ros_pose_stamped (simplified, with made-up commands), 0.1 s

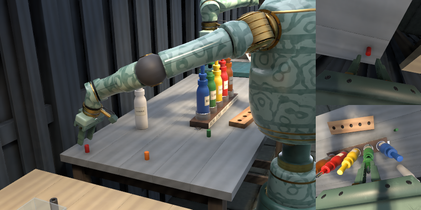R 428 -28 273, -1 0 -100, -31 95 0, 13. L 542 549 56, 36 11 -93, -31 95 -1, 42. Base. Camera -563 1154 593, 71 -62 -32, -67 -74 -5
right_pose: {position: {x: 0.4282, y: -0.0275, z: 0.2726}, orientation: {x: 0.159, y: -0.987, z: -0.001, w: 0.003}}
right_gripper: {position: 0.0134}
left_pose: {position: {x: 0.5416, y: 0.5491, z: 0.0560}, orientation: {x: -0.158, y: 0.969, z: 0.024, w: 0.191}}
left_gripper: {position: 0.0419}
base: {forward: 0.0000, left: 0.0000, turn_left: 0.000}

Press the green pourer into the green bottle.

right_pose: {position: {x: 0.4290, y: -0.0263, z: 0.2691}, orientation: {x: 0.159, y: -0.987, z: -0.001, w: 0.002}}
right_gripper: {position: 0.0005}
left_pose: {position: {x: 0.5414, y: 0.5473, z: 0.0504}, orientation: {x: -0.158, y: 0.968, z: 0.024, w: 0.191}}
base: {forward: 0.0000, left: 0.0001, turn_left: 0.000}
